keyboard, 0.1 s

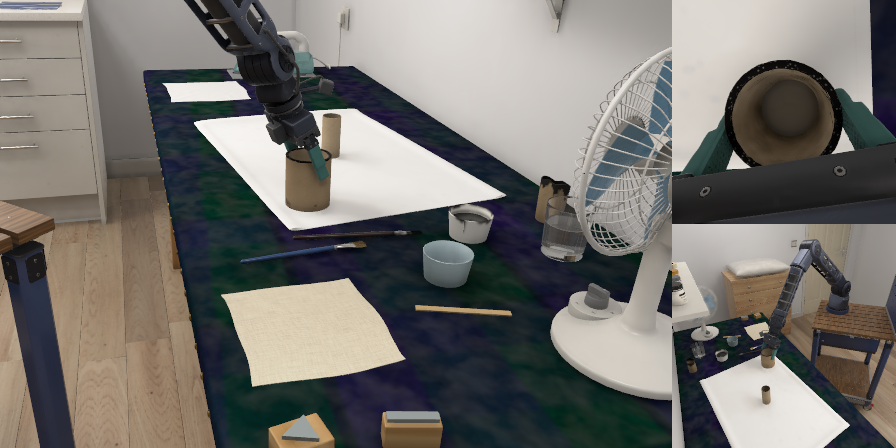R -33 427 1174, 34 91 22, 54 0 -84, 87. Camera 1269, 2 43 90, 100 -4 0

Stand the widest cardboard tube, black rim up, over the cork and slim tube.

> r10 w1 x2
